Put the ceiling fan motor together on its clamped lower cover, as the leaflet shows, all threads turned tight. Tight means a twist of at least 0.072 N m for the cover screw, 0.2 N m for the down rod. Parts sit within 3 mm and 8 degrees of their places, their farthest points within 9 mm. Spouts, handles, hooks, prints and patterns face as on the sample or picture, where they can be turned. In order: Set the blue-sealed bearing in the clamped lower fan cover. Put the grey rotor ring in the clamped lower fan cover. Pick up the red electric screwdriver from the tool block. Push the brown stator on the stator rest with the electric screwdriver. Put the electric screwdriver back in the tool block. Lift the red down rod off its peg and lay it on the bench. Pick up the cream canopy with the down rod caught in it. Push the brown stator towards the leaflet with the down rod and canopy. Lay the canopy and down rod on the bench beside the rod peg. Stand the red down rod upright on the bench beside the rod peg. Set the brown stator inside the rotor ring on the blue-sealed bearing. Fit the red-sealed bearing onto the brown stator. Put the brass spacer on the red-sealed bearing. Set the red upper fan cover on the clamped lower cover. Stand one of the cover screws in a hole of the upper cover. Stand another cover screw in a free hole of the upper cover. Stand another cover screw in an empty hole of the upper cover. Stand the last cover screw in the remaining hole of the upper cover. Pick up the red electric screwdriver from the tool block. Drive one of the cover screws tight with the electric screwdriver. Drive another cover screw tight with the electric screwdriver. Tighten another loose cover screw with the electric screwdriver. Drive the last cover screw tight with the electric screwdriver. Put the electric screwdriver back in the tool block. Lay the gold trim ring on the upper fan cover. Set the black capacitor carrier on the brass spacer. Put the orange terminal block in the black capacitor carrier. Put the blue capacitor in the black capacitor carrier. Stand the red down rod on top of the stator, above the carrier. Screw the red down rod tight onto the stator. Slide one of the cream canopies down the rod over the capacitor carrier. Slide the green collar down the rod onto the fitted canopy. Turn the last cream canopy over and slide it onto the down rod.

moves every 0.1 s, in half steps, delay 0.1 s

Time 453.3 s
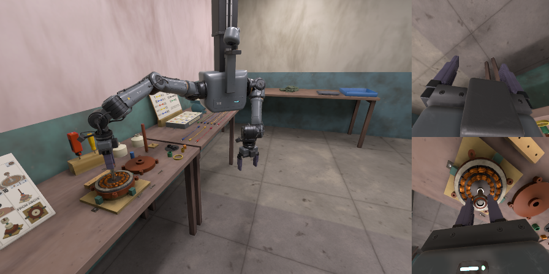C522 R390606434499600500466500594033e430526504 L555646488500600500407500463094e585620568

R500522500
R500534500
R500540500e491510503
R500544500e491508503
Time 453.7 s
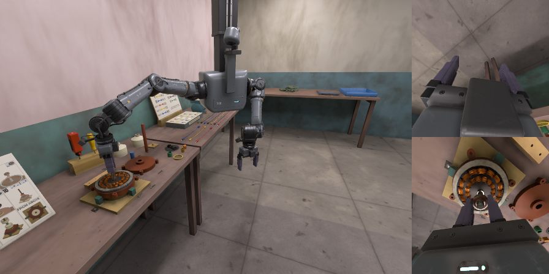C522 R390613434500600500466500594033e429529504 L555646488500600500407500463094e585620568

R500542500
R502536501
R502526501
R501528503
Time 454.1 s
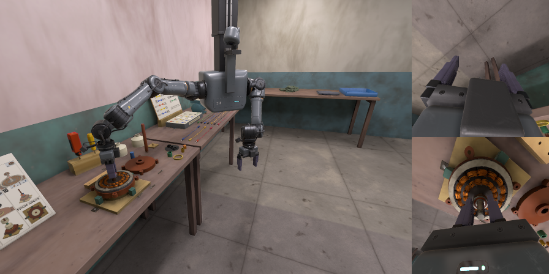C522 R390618434500600500466500594033e429530504 L555646488500600499407500463094e585620568

R501530503e495506503
hold
R501522503
hold
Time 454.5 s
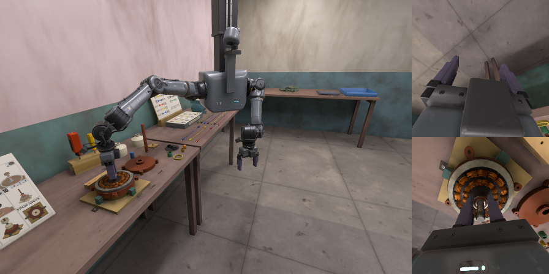C522 R390619434500600500466500594033e429530504 L555646488500600500407500463094e585620568

hold
R501524503
R503528505
R503530505
R504530508
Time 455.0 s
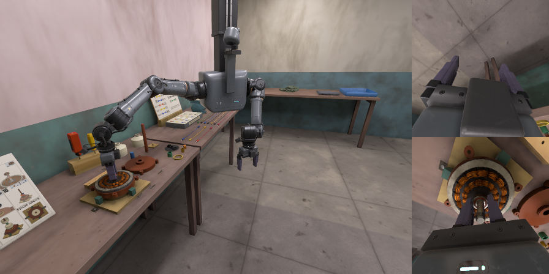C522 R390620434500600500466500594033e428530504 L555646488500600499407500463094e585620568

R504530508
R504530508
R504532508
R504532508
